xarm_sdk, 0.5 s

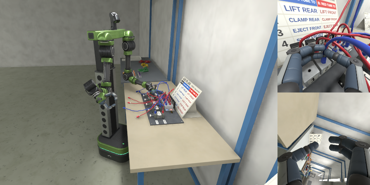R 401 -612 282, 97 18 -16, 7 42 91, 24, tips 0 -21 130, 12 20 130, -12 20 131. L 582 22 100, 97 -16 -16, -16 -99 -1, 0, tips 0 9 129, 12 -5 130, -12 -8 131. Base. Camera 961 -1466 804, -37 83 -40, 91 41 0
right.set_servo_cartesian([401.5, -611.7, 282.0, 100.2, 22.9, 104.5])
right.set_gripper_position(161)
right.move_thumb(0.0, -21.2, 129.6)
right.move_index(11.5, 19.8, 130.5)
right.move_middle(-11.5, 19.9, 130.7)
left.set_servo_cartesian([581.8, 22.5, 99.6, -175.3, -80.7, -14.1])
left.set_gripper_position(0)
left.move_thumb(0.0, 9.1, 128.8)
left.move_index(11.5, -5.4, 129.9)
left.move_middle(-11.5, -8.4, 130.5)
base.move(0.0, 0.0, 0.0)

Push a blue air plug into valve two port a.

right.set_servo_cartesian([403.4, -611.9, 281.2, 100.2, 23.0, 104.5])
right.set_gripper_position(163)
right.move_thumb(0.0, -21.5, 129.1)
right.move_index(11.5, 19.9, 130.4)
right.move_middle(-11.5, 20.3, 130.4)
left.set_servo_cartesian([581.1, 22.0, 104.2, -176.9, -80.0, -12.6])
left.set_gripper_position(2)
left.move_thumb(0.0, 2.7, 124.3)
left.move_index(11.5, -0.8, 127.8)
left.move_middle(-11.5, -3.0, 127.4)
base.move(0.0, 0.1, 0.0)
